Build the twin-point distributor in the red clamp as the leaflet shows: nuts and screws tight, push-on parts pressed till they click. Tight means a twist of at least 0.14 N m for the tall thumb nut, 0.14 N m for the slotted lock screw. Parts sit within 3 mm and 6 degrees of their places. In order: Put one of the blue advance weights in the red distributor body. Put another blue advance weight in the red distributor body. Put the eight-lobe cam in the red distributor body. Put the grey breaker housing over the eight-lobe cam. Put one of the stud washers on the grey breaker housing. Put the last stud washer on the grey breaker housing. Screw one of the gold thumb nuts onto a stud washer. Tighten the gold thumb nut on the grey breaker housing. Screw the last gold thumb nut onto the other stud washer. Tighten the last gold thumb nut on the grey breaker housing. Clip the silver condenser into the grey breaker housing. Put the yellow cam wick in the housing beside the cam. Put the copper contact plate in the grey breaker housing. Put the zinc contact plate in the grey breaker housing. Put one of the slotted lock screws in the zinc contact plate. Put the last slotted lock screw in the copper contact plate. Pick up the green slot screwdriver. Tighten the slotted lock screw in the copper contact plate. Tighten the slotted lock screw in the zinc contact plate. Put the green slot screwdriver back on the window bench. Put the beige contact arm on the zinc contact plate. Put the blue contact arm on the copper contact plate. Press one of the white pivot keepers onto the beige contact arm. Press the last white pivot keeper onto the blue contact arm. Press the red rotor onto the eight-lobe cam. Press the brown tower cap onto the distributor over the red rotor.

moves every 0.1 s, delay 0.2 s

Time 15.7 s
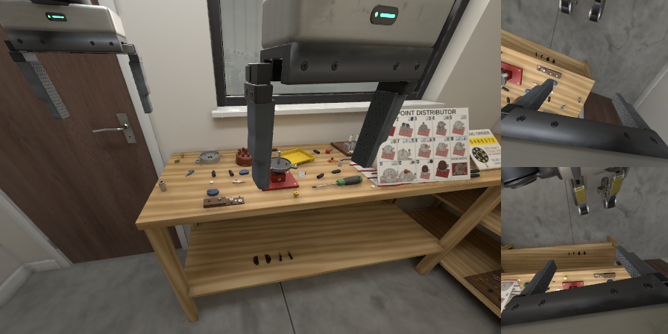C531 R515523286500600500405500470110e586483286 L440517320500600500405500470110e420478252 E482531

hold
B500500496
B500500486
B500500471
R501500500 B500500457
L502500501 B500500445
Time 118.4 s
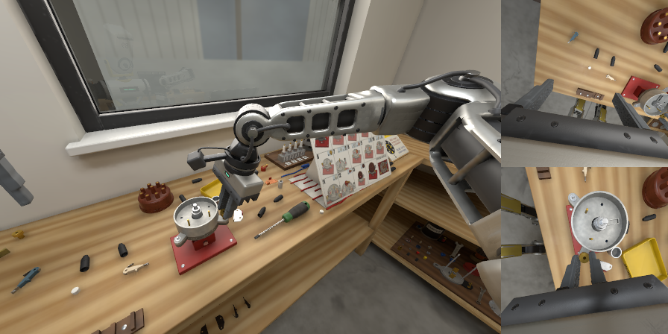C531 R483573320470595501444482581018e571513314 L400545290500600500580500560110e377505222 E482531

R498501501487542501500e499492498
R499501501487542501500
R499501501488540501500
R500501501492526500500
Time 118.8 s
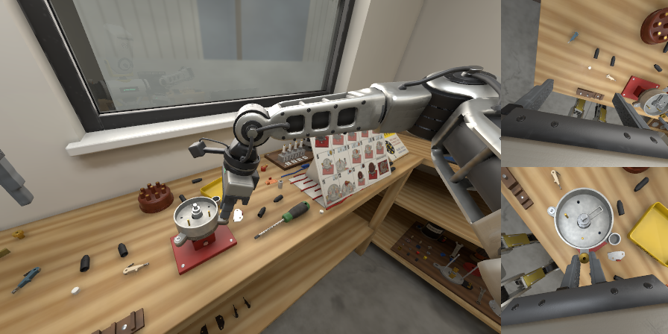C531 R483573320470595501492496600018e571512314 L400545290500600500580500560110e377505223 E482531

hold
hold
hold
R500501500500501500510
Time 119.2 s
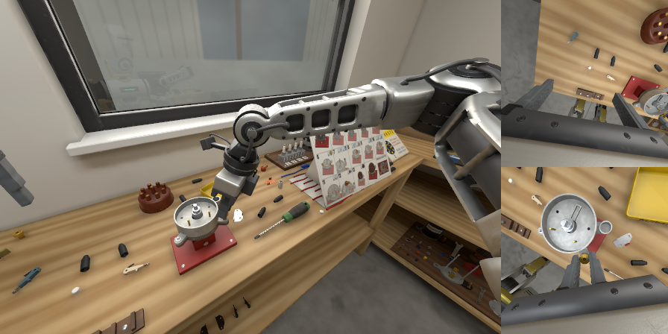C531 R483574320470595501529508595018e571510313 L400545290500600500580500560110e377505223 E482531

R500501500500501500507
hold
hold
R499500500503490500500
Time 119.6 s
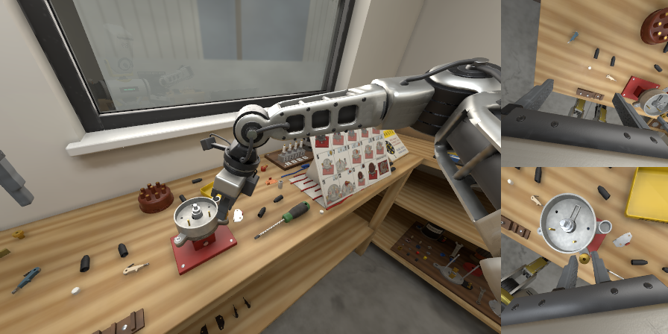C531 R483574320470595501530508595025e571510313 L400545290500600500580500560110e377505222 E482531

R499500500508474500500
R500500500511463500500
R501500500513459500500e501505501
R500500500513459500500
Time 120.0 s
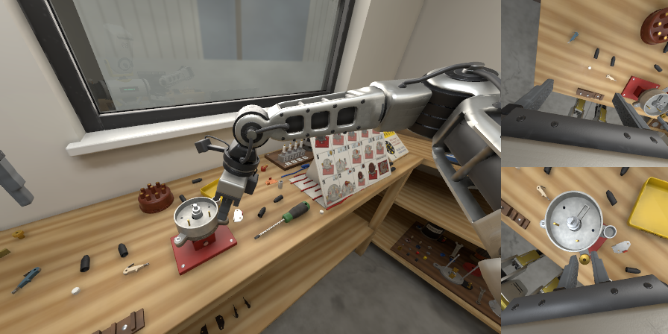C531 R483574320470595501506501600025e571511313 L400545290500600500580500560110e377505222 E482531

R500499500513459500500
R500500501511467499500
R500501501506483499500
hold
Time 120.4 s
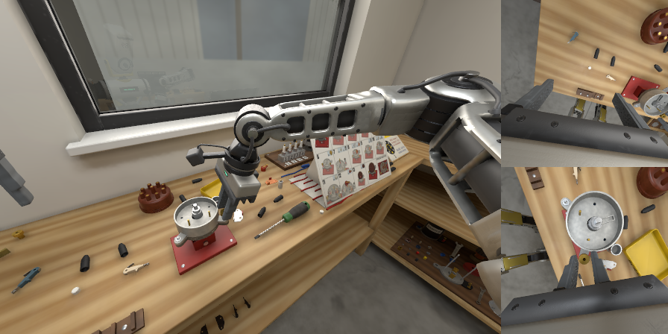C531 R483574320469595501449483585025e571514314 L400545290500600500580500560110e377505222 E482531

hold
R500500499499501500475
hold
R500500500500500500500
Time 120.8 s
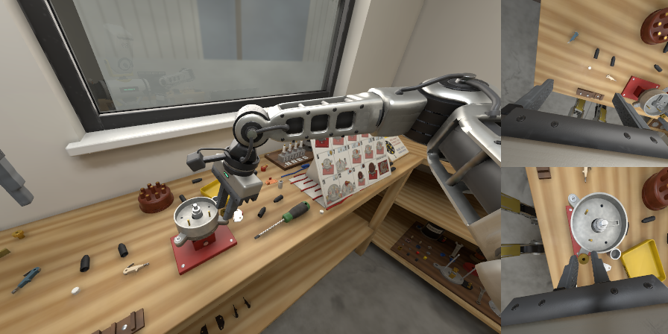C531 R483574321470595501442481579025e571514314 L400545290500600500580500560110e377505222 E482531

hold
R499499501498509501500
R499499501493525501500e500494498
R499499501489538501500
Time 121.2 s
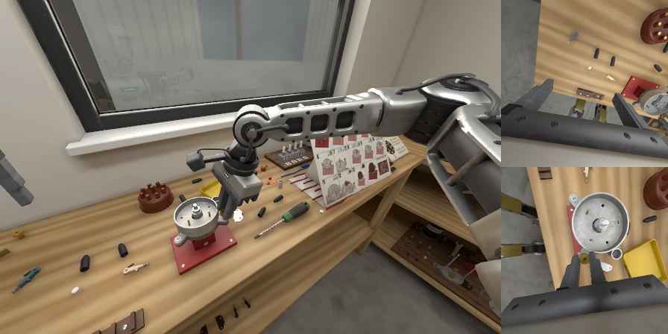C531 R483574320470595500443482580019e571514314 L400545290500600500580500560110e377505223 E482531

R500500501487543501500
R500500501487543501500
R500500501487542501500e499491497
R500500501490533500500
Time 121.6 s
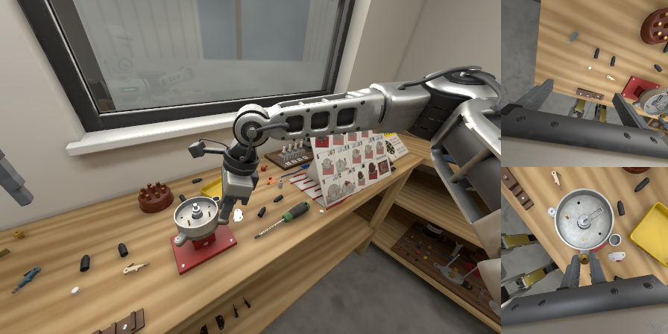C531 R483574320470595501492497600018e571512314 L400545290500600500580500560110e377505223 E482531

R500500501495518500500
hold
hold
hold
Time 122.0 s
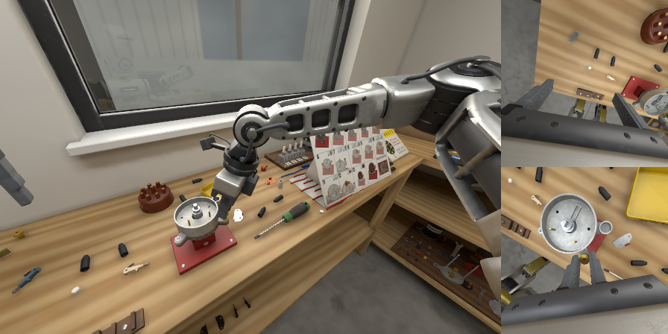C531 R483574321470595502529508595018e571509313 L400545290500600500580500560110e377505223 E482531

R500500500499500500510
R500500500499500500507
hold
hold
R501494500 L494504503500498501460
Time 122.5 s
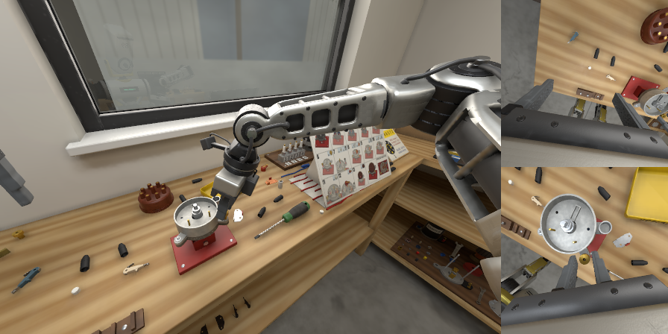C531 R483574321469595501529508595028e571509313 L400545290500600500580500560110e377505223 E482531

R503482501 L484511510501495503460
R513477503500499497500 L473520516502491504460
R530481506500498492500 L465525521503489504462
R542486508500498489500 L460528523504487505500
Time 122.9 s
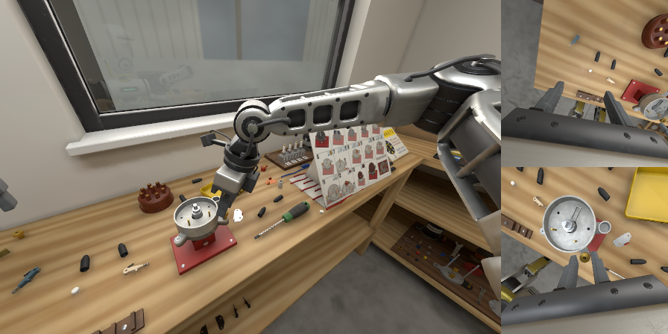C531 R483570321469595501529509595025e571509312 L397547291499600501578501563070e377506223 E482531

R547489509500498488500 L459529524504487505500
R547490508500498487500 L459529524504487506500
R546490509500498488500e517494489 L459529524503487506500e503505517
R541490508500499489500 L459528524504487506500e503506519
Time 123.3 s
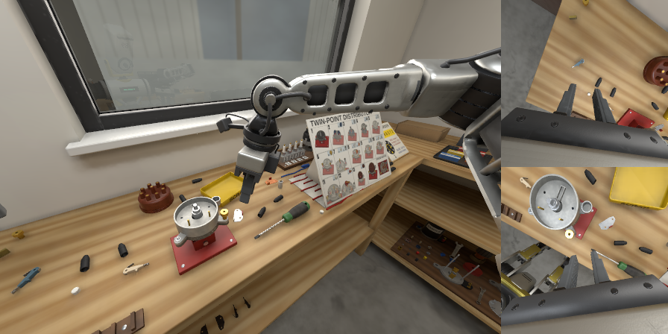C531 R499563324482598500528505596025e579507308 L381559301492600504565502576032e376510227 E482531

R534492506499499491500 L459528524504487506500e502514521
R522495504499499494500 L459529523504486505500e502519524
R510498503500499497500 L459529524504486505500e505518527
L460528524504487506500e509515530
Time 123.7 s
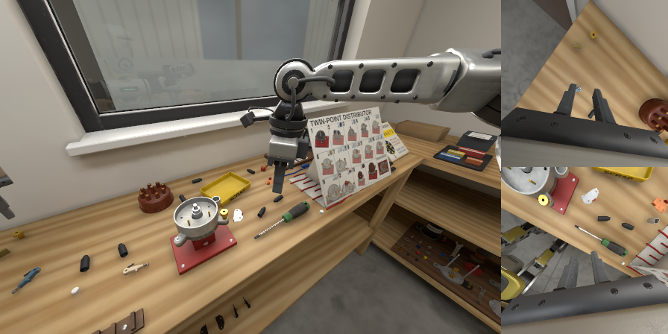C531 R516559327498600500526501597025e586505304 L364571311483598506550503587032e377513235 E482531

L460527524504487506500
L464525521503489505500
L471520517503491504500
L482513512502494503500
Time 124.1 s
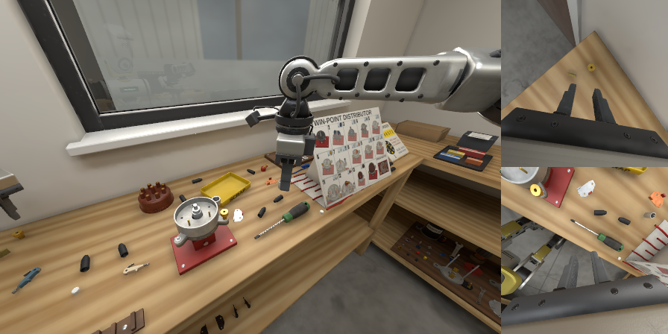C531 R519559327500600500525500597025e587505304 L346583320474596507531502595032e381521248 E482531

hold
L499501502
L500500500501500500500
L500500500
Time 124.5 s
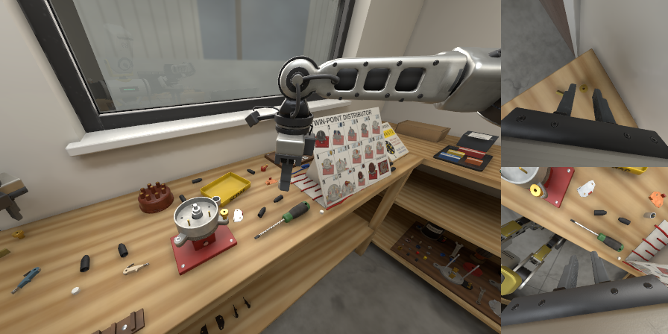C531 R519559327500600500525500597025e587505303 L338589325470595506522501597032e386528257 E482531

hold
L500505500
L500516500
L500523500
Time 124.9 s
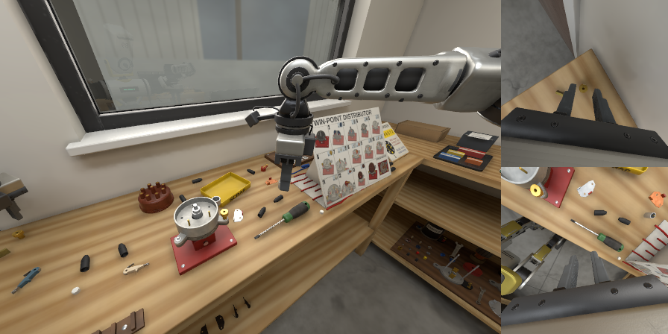C531 R519559327500600500525500597025e587505304 L338589325470595507522500597032e386528257 E482531

L500523501
L500517501
L501508500
hold
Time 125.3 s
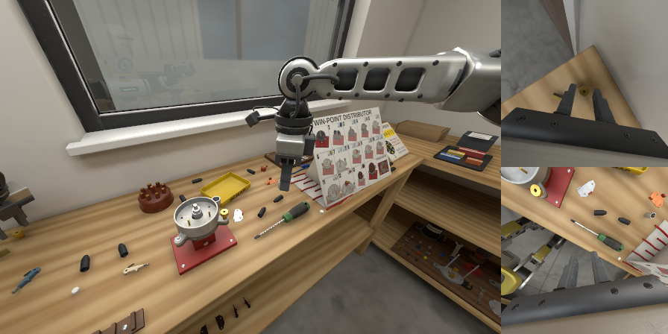C531 R519559327500600500525500597025e587505304 L338597325470595507522500598032e386532258 E482531

hold
L500500500500500500468
hold
hold
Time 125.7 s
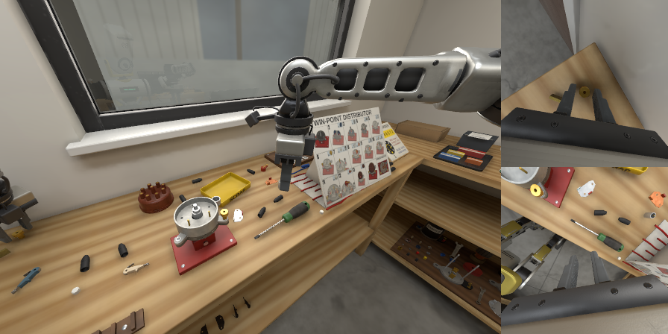C531 R519559327500600500525500597025e587505304 L338599325470595507522500598032e386533258 E482531

hold
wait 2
L508489499499503500500
L517480498499507499500
L530480495499512498500
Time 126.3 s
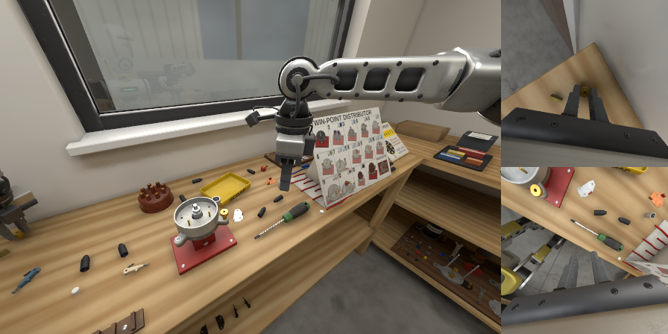C531 R519559327500600500525500597025e587505304 L338599325470595507522500598018e386533258 E482531

L541487493498516497500
L547490493498519497500
L548490493498520497500
L548491492497520497500
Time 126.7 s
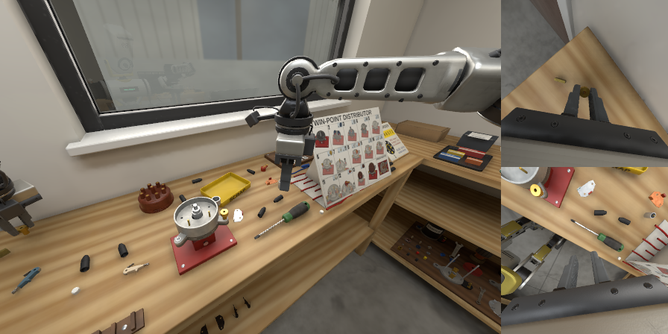C531 R519559327500600500525500597025e587505304 L350592324473596510538501593018e381525249 E482531

L547491492497519497500e497490489
L547491493498519497500e499489492
L547490493498519497500
L548490493499520498500
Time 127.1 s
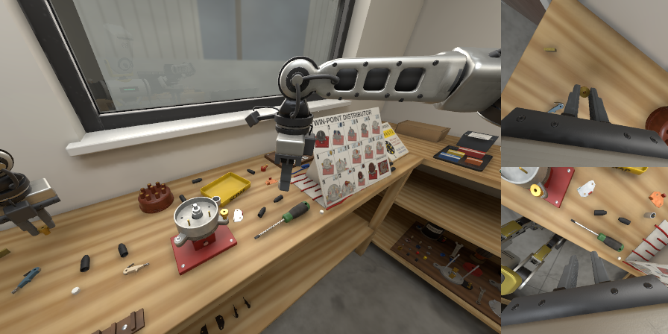C531 R519559327500600500525500597025e587505304 L370588320480597514563502578018e378520242 E482531

L548490494500520499500
L547490493500519499500
L547490493500519498500
L547490493501520498500
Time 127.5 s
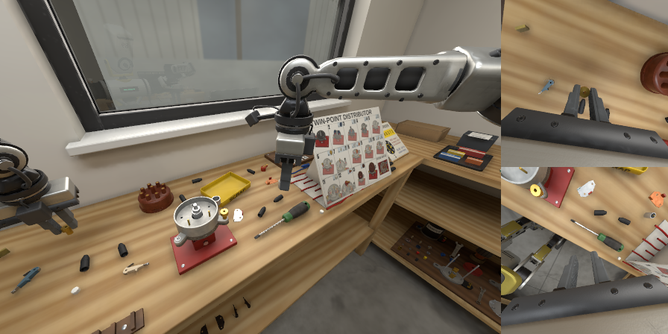C531 R519559327500600500525500597025e587505304 L390583317487598517582501557018e378517240 E482531

L547491493501520498500e504492504
L547490493501519499500
L547490493501519499500
L547491493502519499500
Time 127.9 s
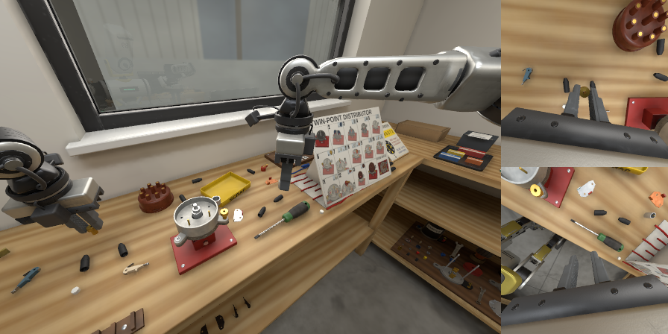C531 R519559327500600500525500597025e587505304 L410579314494598521595499531018e379514240 E482531

L547490493503519500500
L547490493503519500500
L546490493503519500500e512490514
L543491494503520500500e513489514
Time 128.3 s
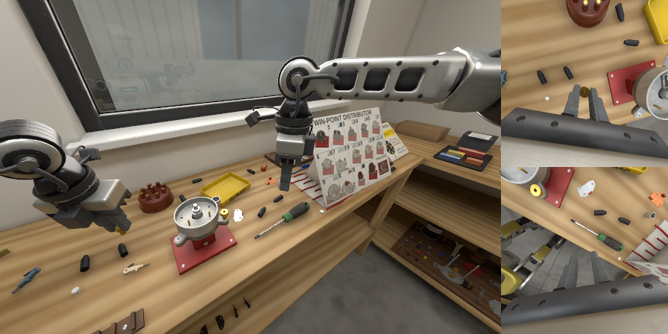C531 R519559327500600500525500597025e587505304 L430575311501597525600498503018e382511244 E482531

L540492495503519500500
L533494495503517500500
L526497496503515500500
L523500496501509500500
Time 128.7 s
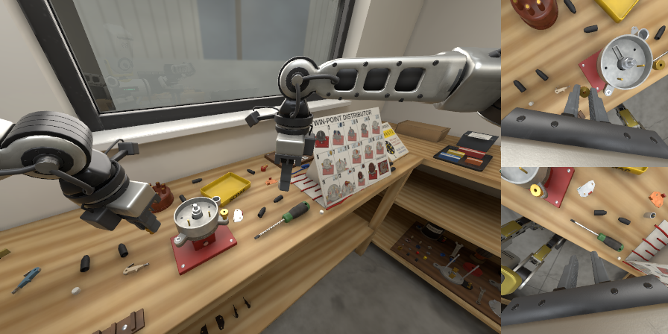C531 R519559327500600500525500597025e587505304 L449571308508596528597499475018e387507251 E482531

L521502496500503499500
L514502498
hold
hold
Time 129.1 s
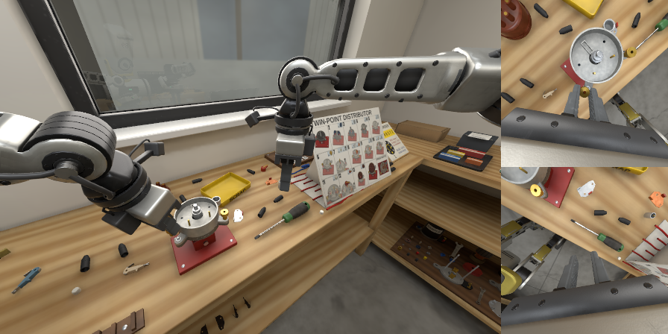C531 R519559327500600500525500597025e587505304 L459571306512595528592500461018e391506255 E482531

hold
L500502500
L500504499500501501500
L500506499
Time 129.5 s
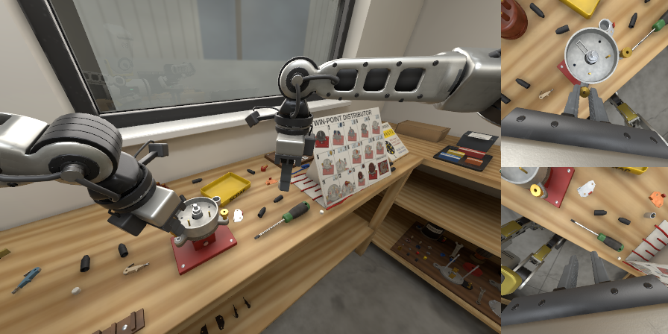C531 R519559327500600500525500597025e587505304 L460571306512595528592499461018e392506256 E482531

L500507500
hold
L499501500
hold
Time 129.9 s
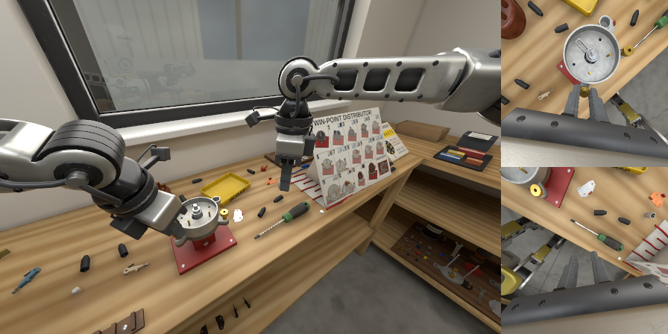C531 R519559327500600500525500597025e587505304 L461573306512595528592500461018e392507257 E482531

hold
L499501500
L499501500501503501500
L499501500503521506500
L499501500505541513500e500500500
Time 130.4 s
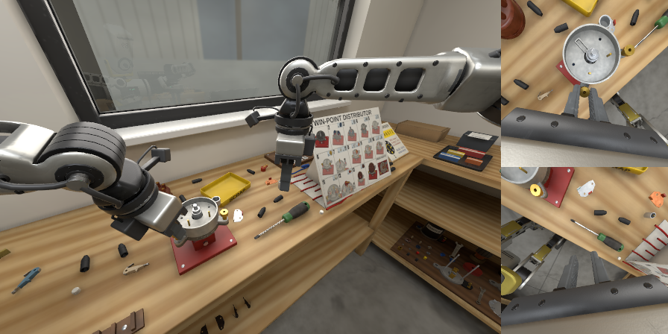C531 R519559327500600500525500597025e587505304 L461574306512595528592500460018e392507257 E482531

L499501500507551517500
L499501500508553518500
L499501500508553517500
L499502500507553517500e500501501
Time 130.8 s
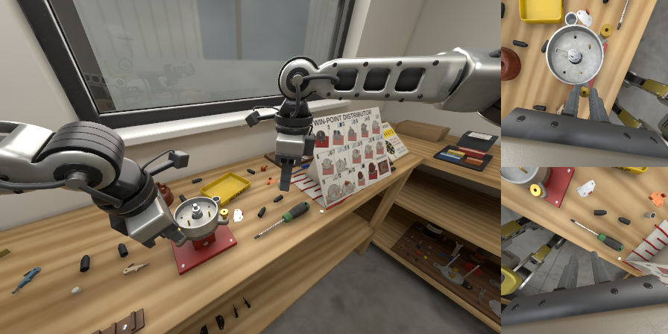C531 R519559327500600500525500597025e587505304 L461573306513595528554517417018e391508256 E482531

L499502500507554517500
L499502501508554517500
L499502501508554516500e499502500
L499502501508553516500
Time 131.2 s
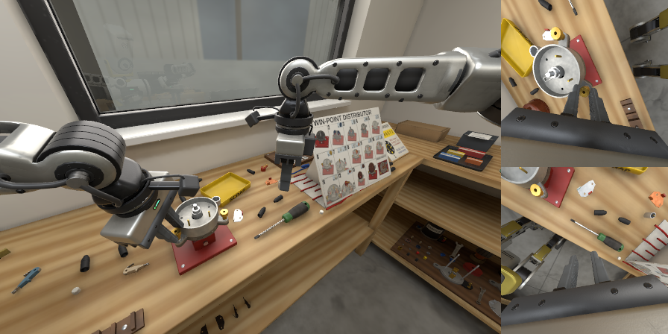C531 R519559327500600500525500597025e587505304 L461573306512595528476530408019e391509257 E482531

L499502501507553516500
L499502501507553517500e500502501
L499502501507554517500
L499502501507554517500
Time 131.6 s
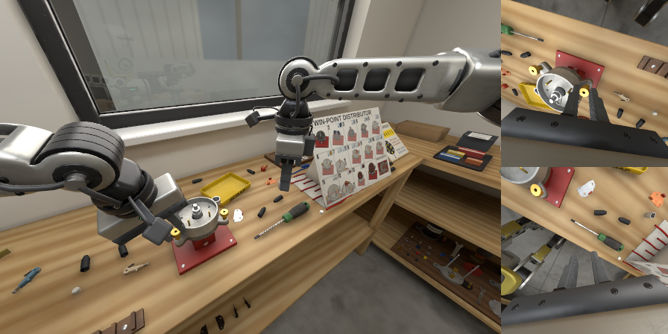C531 R519559327500600500525500597025e587505304 L461573306512595528414524456018e391510257 E482531

L499503501506553516500e500502501
L499503501506553516500
L499503501507553517500
L499502501507550516500
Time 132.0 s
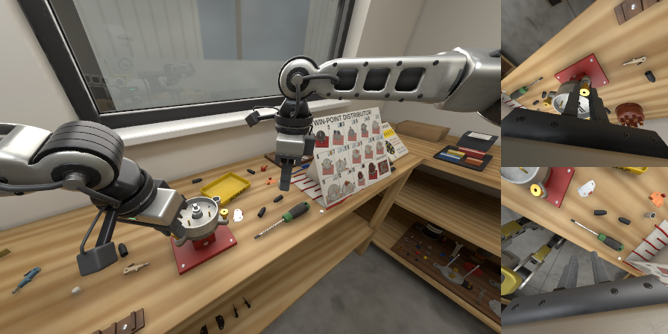C531 R519559327500600500525500597025e587505304 L461573306513595528405503532018e390511257 E482531

L500502501504532511500e502499502
L500501501502513505500
hold
hold
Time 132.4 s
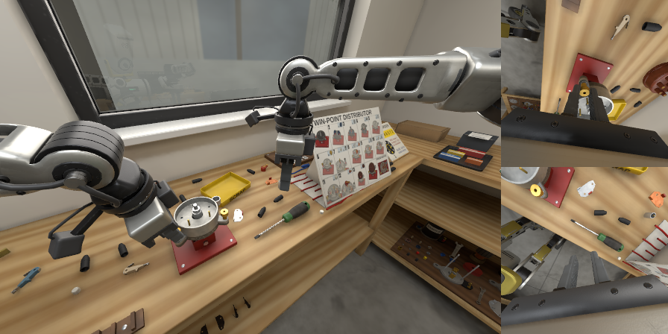C531 R519559327500600500525500597025e587505304 L461573306513595527438486577018e390512257 E482531

L500502501501500501510
L500502501501500501507
hold
hold
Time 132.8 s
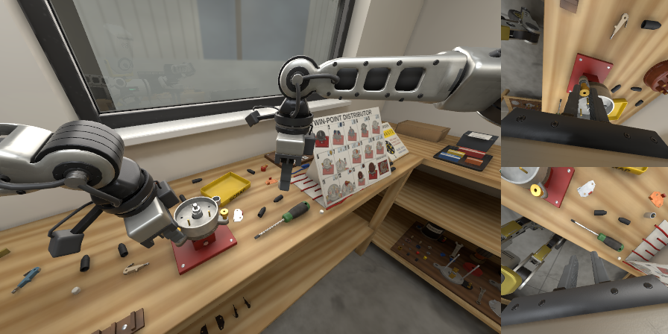C531 R519559327500600500525500597025e587505304 L460573306513595527439486578028e390511257 E482531

L500499500500496499500
L500499500498478494500
L500500500495458488500
L500500500494448484500e501496499
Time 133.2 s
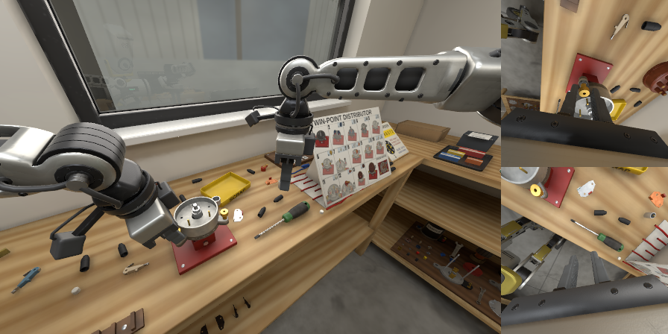C531 R519559327500600500525500597025e587505304 L460574306512595528434486574025e391511257 E482531

L500500500494446484500
L500500500493446484500
L500500500493446483500
L500500501493446483500e501497499
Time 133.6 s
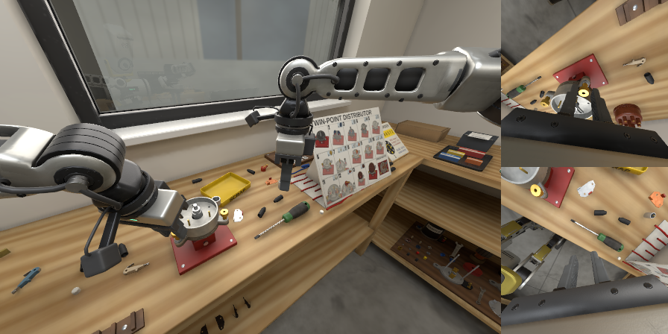C531 R519559327500600500525500597025e587505304 L460574306511595529401509510025e391510257 E482531

L500500500494446484500
L500500500494446484500
L500500500493446484500
L500500500493446483500e501496499
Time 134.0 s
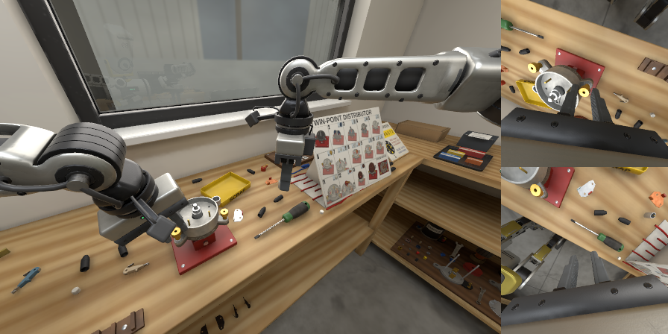C531 R519559327500600500525500597025e587505304 L460574306512595529428528436025e391509257 E482531

L500500500493446483500
L500500500494446484500
L500500500494446484500
L500500500493446484500e501496499
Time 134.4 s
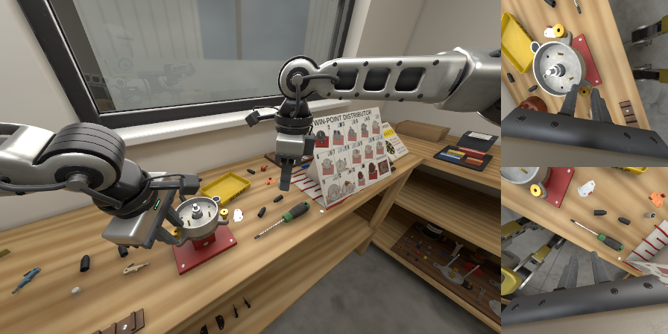C531 R519559327500600500525500597025e587505304 L460574306512595528502528404025e391509257 E482531

L500500500493446483500
L500500500494446484500
L500500500493446484500e501495499
L500500500493446484500
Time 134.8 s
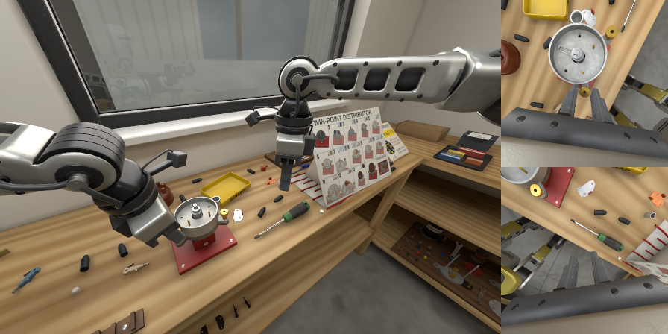C531 R519559327500600500525500597025e587505304 L460574306512595528575510434025e392508257 E482531

L500500500493446484500
L500500500494446484500
L500500500494449485500e501495498
L500500500496467490500
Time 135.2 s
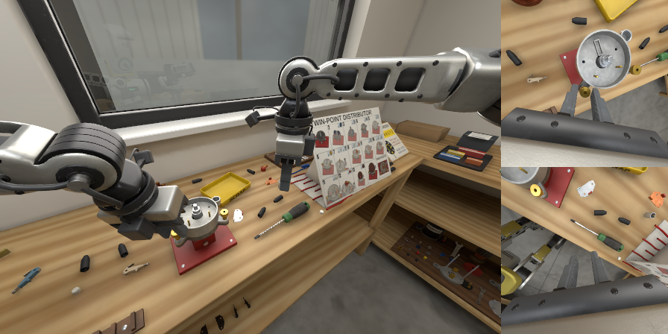C531 R519559327500600500525500597025e587505304 L460574306512595528599486507025e392506256 E482531

L500500500
hold
L500500500500500500475
hold
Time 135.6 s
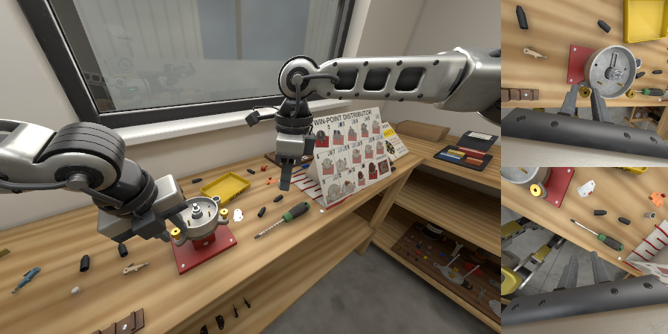C531 R519559327500600500525500597025e587505304 L460574306512595529586476545025e393505256 E482531

hold
hold
L500500500501504501500
L500500500503522507500
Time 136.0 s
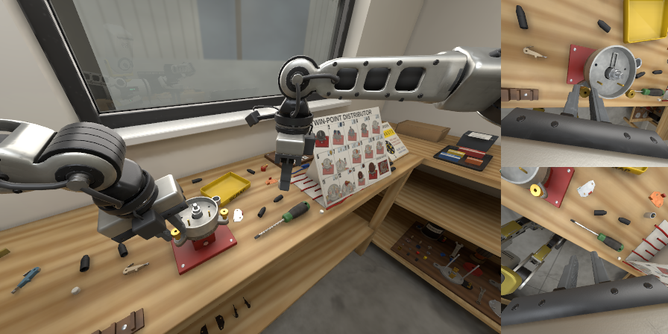C531 R519559327500600500525500597025e587505304 L460574306512595529586476545019e393505256 E482531

L500500500505542513500
L500500500506552516500e499503501
L500501500506554516500
L499501500506554516500
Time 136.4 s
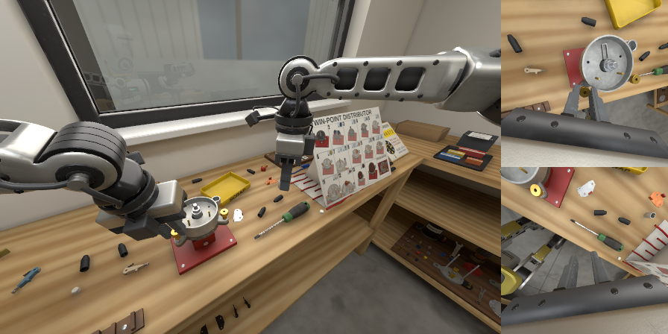C531 R519559327500600500525500597025e587505304 L461573306511595529599487506018e392506256 E482531

L499502500507554516500e499503500
L499501500507554516500
L499501500507554517500
L499501500508554518500e500501501
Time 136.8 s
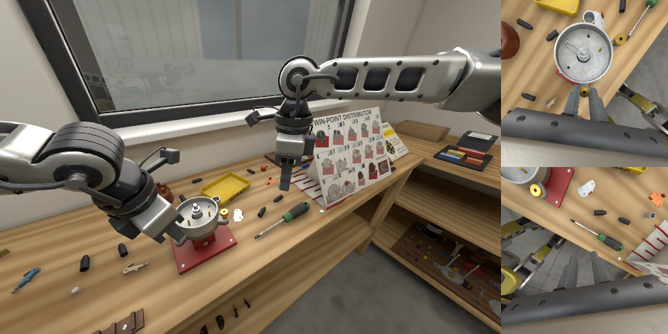C531 R519559327500600500525500597025e587505304 L461573306513595528574510433018e392508256 E482531

L499501500508554518500
L499501501508554517500
L499502501508555517500e499502500
L499502501508555517500
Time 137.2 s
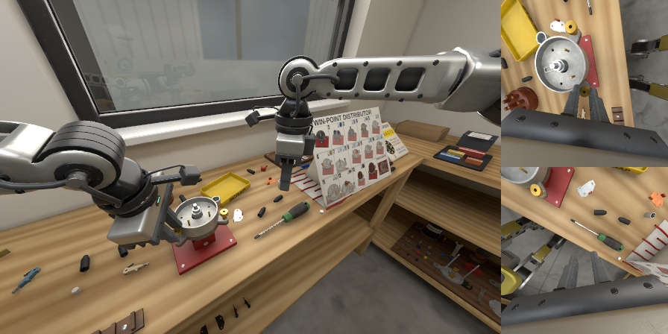C531 R519559327500600500525500597025e587505304 L461573306512595528501528404019e391508257 E482531

L499502501508554517500
L499502501507554516500e499502500
L499502501507554516500
L499502501507554517500
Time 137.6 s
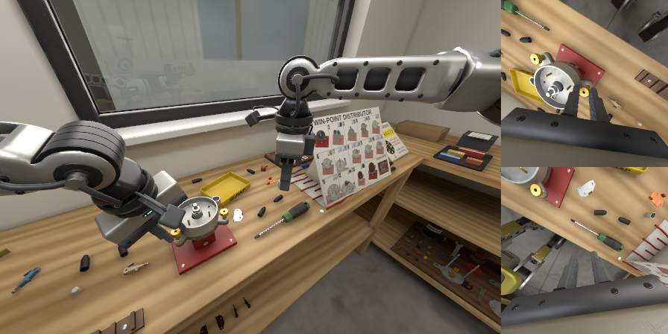C531 R519559327500600500525500597025e587505304 L461573306512595528427528438019e391510257 E482531

L499502501507554517500
L499502501507554517500e500501501
L499503501507554517500
L499503501507554517500
